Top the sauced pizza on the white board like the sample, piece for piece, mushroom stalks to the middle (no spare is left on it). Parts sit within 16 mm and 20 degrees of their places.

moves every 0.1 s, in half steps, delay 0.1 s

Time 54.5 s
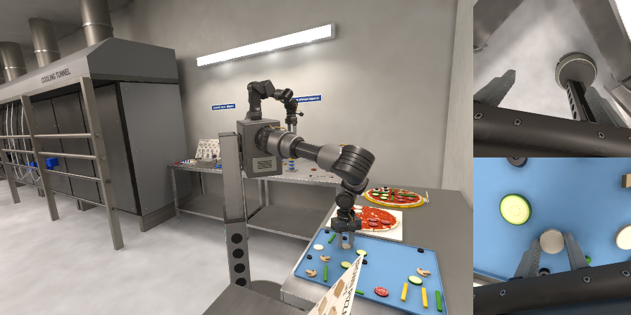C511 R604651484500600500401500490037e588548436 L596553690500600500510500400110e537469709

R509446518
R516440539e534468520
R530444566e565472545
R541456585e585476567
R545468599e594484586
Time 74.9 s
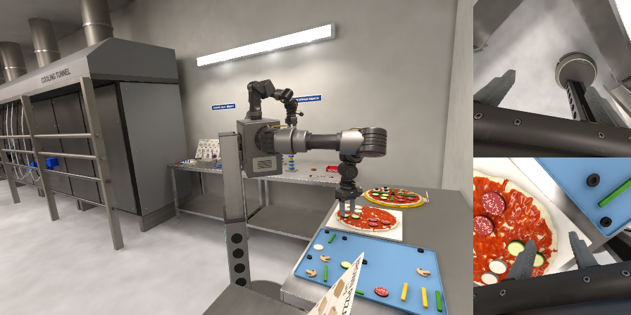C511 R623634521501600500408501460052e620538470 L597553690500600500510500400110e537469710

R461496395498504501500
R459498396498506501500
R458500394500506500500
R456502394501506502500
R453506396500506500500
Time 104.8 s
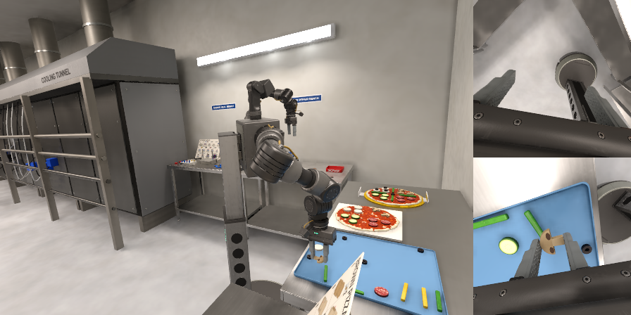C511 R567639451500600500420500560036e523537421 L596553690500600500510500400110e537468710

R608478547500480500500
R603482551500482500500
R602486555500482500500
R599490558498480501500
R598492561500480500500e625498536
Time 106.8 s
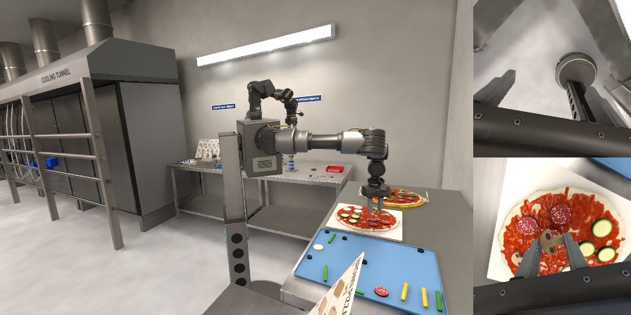C511 R658634526499600500400499495036e624540479 L597553690500600500510500400110e537468709

R541516587501482497500e526506599
R530518568500486500500
R520520546500490500500
R510514522
R505504507501498497500
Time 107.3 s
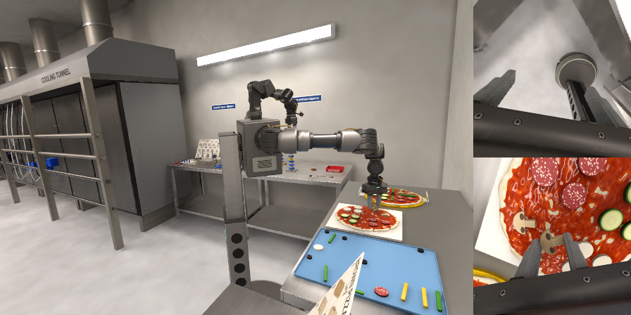C511 R667638544499600500402499482036e630543502 L597554690500600500510500400110e537468709

hold
hold
hold
R500502500
R499516498
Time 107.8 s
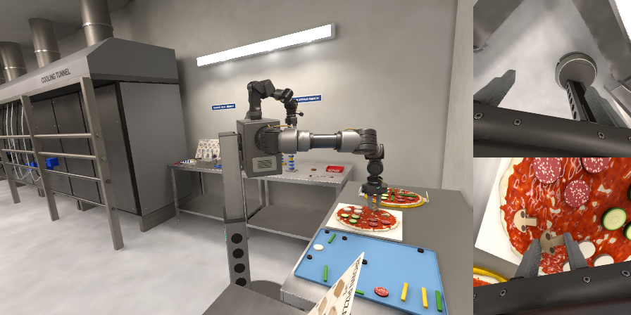C511 R667638544500600500402500481036e630543503 L596553690500600500510500400110e537469710

R501532496
R501538496
R501534497
R500524500
R498514501500500500508
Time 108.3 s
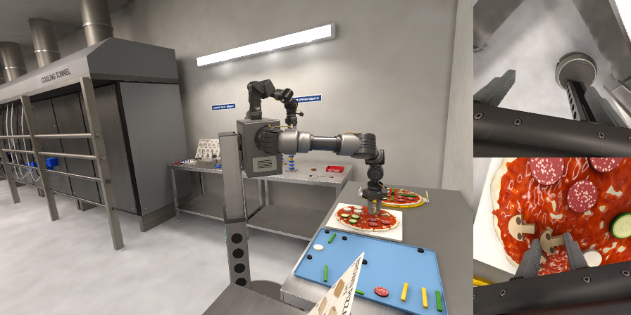C511 R667646544500600500402500481036e630548504 L597553690500600500510500400110e537469710

hold
hold
hold
hold
hold
R500482500
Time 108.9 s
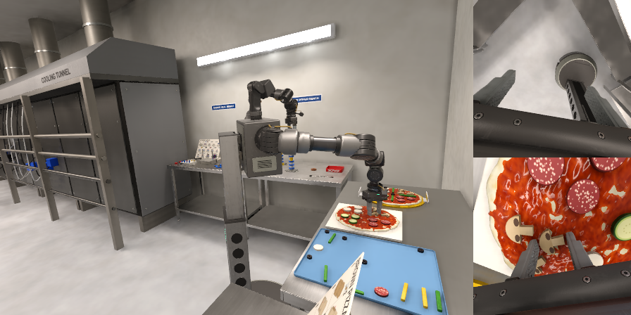C511 R667647544500600500402500481044e630549504 L597553690500600500510500400110e537469710

R497464497500500500540
R483454476500504500540
R466458452500508500540
R451464428500512500536
R440474415501516502500
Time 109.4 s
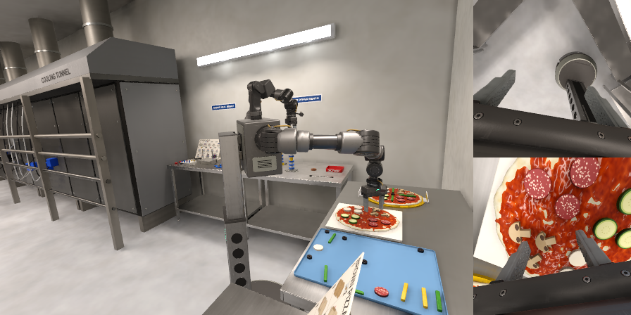C511 R663638538501600500401501485080e629544496 L597554690500600500510500400110e537469710

R435482406501518502500e467480393
R436486408500516500500e459484396
R434490409500516500500e455490401
R434492409499516503500
R436494408501518502500
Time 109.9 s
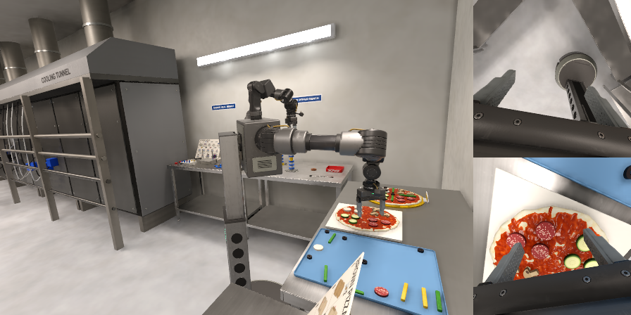C511 R646634514501600500400501500094e620540469 L597553690500600500510500400110e537469710

R436496408501518502500
R435498406500518500500
R436498408498516501500
R434500409498516501500
R434500409501516502500
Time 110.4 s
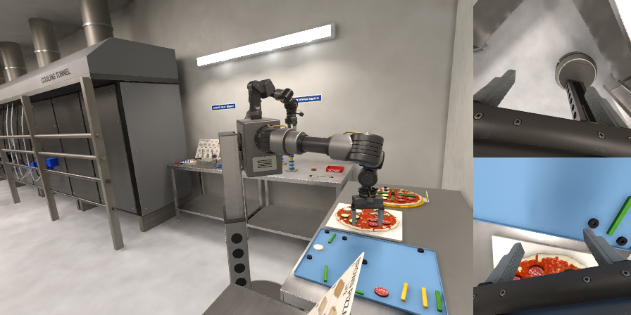C511 R629633491501600500401501515094e602539446 L596553690500600500510500400110e538468710

R433502407501516502500
R435504406500516500500
R436504408500518500500
R434506409500518500500
R434508409498518501500
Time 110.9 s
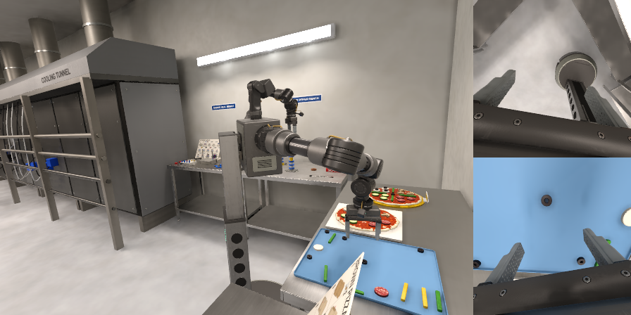C511 R612634467500600500405500530094e577539429 L596553690500600500510500400110e538468710

R434510409498516501500
R436510410500516500500
R436512408500518500500
R436516408500518500500e405500489
R436522410500516500500e413506495
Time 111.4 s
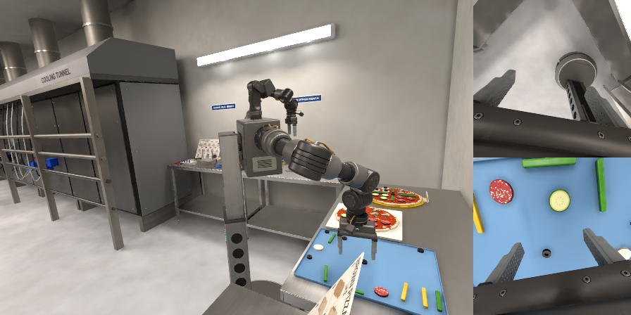C511 R595637443500600500410500544094e550538420 L596553690500600500510500400110e538468710

R442528419500516500500
R449532429500516500500
R462534448498514501500
R478532467498510501500
R493522486
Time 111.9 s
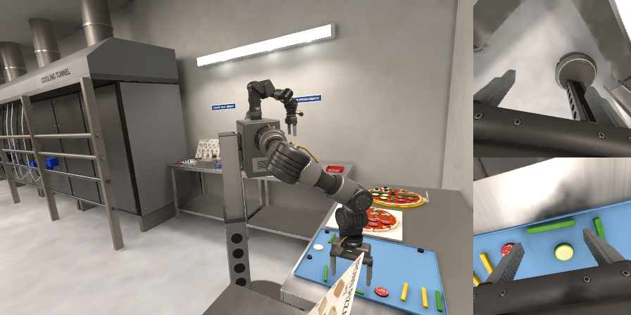C511 R582644426500600500417500556094e534538420 L596553690500600500510500400110e537469709

R498508494
R500500500
hold
hold
hold
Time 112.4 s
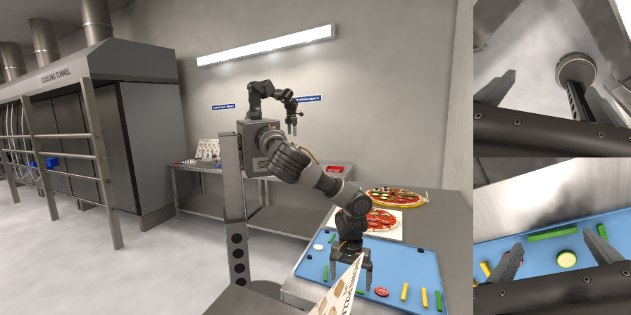C511 R582646424500600500418500557094e534539420 L596553690500600500510500400110e537469709

R501518497
R501534496
R499530496
R499516498
hold
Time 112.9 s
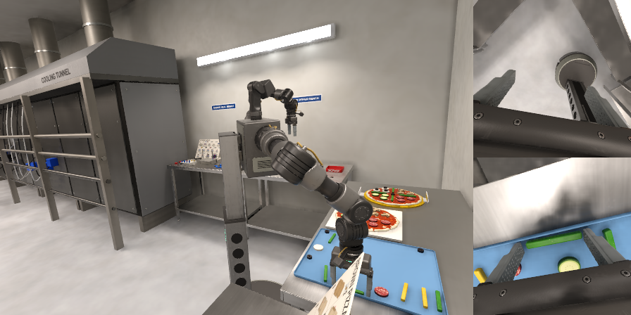C511 R582651424500600500418500557094e538539420 L597553690500600500510500400110e537469709

hold
hold
R500500500500500500488
hold
hold
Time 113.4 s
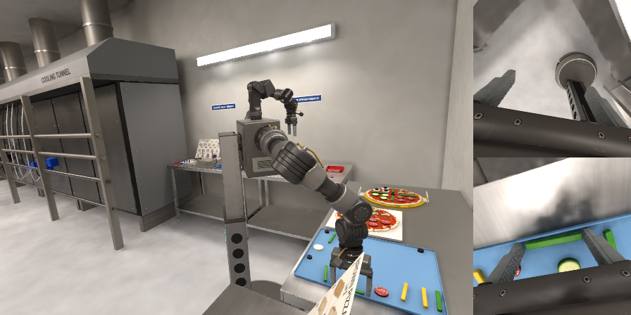C511 R582652424500600500418500557094e538539420 L596553690500600500510500400110e537469709

hold
hold
hold
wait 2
R500482500
R501464504
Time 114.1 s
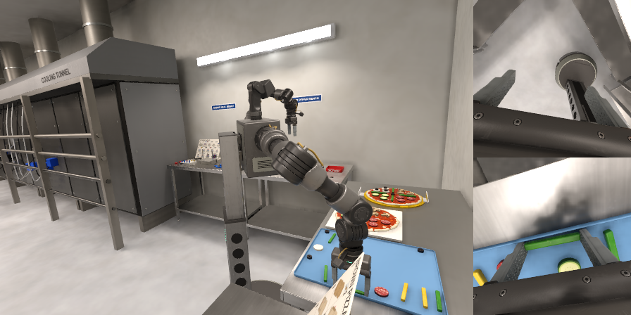C511 R582652424500600500418500557083e538539420 L597553690500600500510500400110e537469709

R509450525
R519446548
R533450575
R543462593500500500500
R547472604
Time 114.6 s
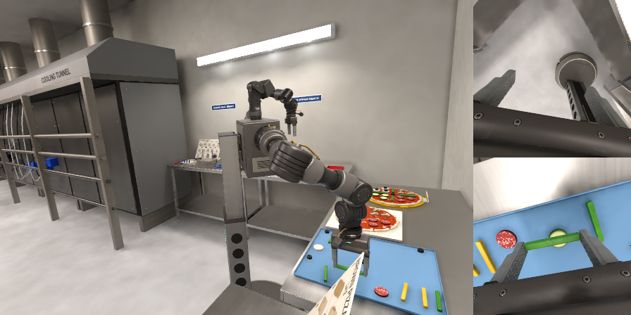C511 R586639435500600500418500557083e536538420 L596553690500600500510500400110e537469709

R545478605
R546482607
R545486605
R547488609e618500528
R547490609e625496541
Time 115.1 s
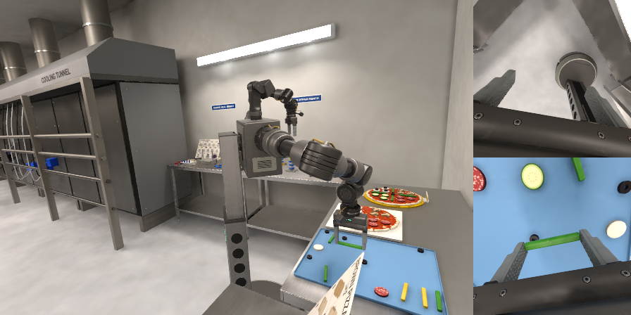C511 R598634462500600500418500557083e558540422 L596553690500600500510500400110e537469709

R548492606e624494550
R546494607
R545494609
R545496609
R547498609
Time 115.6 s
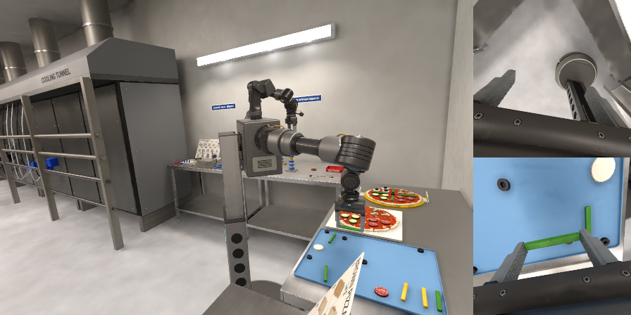C511 R611632490500600500418500557083e590539436 L597553690500600500510500400110e538468710

R546500607500498500500e598496593
R546500607e590494598
R549500608e584480606
R547502609e575484609
R545504605e560494604 Le500500500
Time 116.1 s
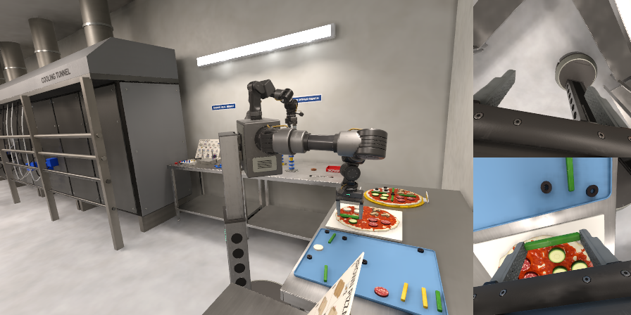C511 R623633517500600499417500556083e615538461 L597553690500600500510500400110e537469709

R545506605e549506604
R545506605e540510602
R543514599e532514597 Le501500502
R538516590e524514587
R528522568e516518569 Le497506497
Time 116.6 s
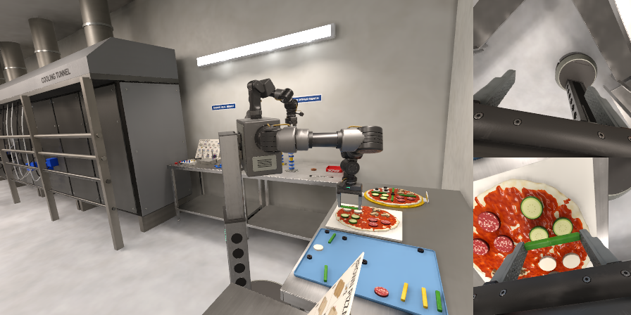C511 R635635544500600499417500556083e628539488 L597554690500600500510500400110e538468710

R520518546e508514546
R512512521
R501510504
hold
hold
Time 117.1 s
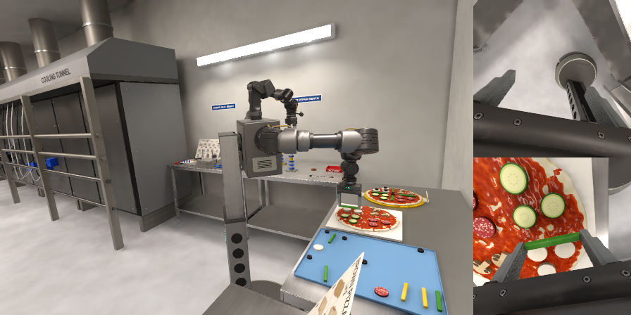C511 R638639552500600499417500556083e630542500 L596553690500600500510500400110e537469709

hold
R500516500
R500532500
R500538500
R499532498
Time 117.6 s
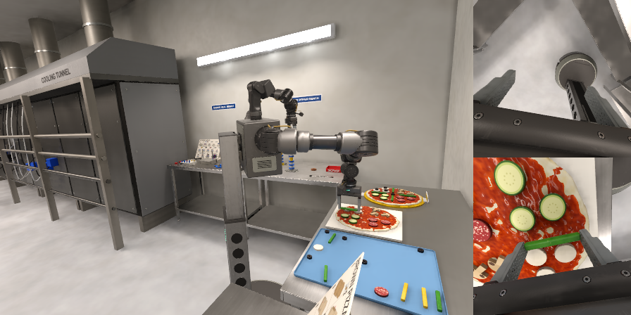C511 R638643552500600500417500556083e630545500 L596553690500600500510500400110e537469709

R499522498
R498514501502500499508
hold
hold
hold
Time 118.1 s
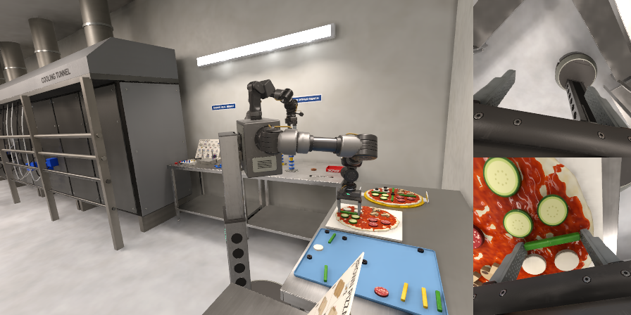C511 R638647552500600500417500556091e630548500 L596553690500600500510500400110e537469709

hold
hold
R502482499
R499464496500500500460
R484452480500500500460
R464452458498500501460
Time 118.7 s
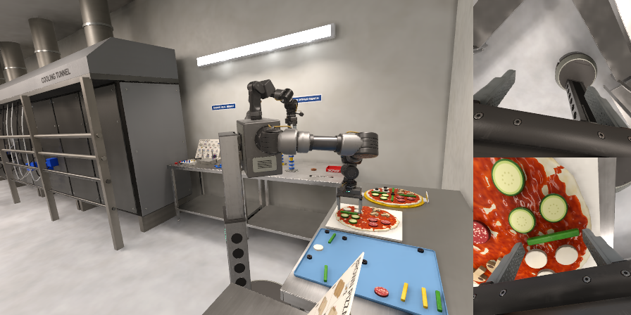C511 R638642552500600500417500556091e630546499 L597553690500600500510500400110e537469709

R448460436500502500500e487466434
R433472420500504500460
R428484411501504502462
R426494410499504503500
R428502411499504503500
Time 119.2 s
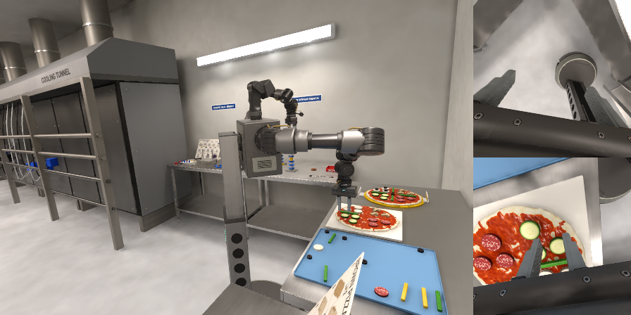C511 R623635533500600500419500558026e625540481 L596553690500600500510500400110e537469709

R429506413500504500500
R427512413500504500500
R428520415500504500500
R434530421498504501500
R444538433498504501500e448526436
